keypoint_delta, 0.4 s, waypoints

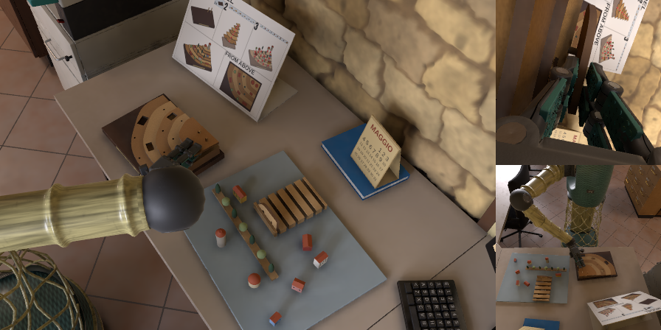R -165 1134 882, 56 8 82, 6 -100 5, 13. Base. Camera 1217, 0 81 59, 100 0 0

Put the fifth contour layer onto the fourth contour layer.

R493501494501494500500503499 B500500500
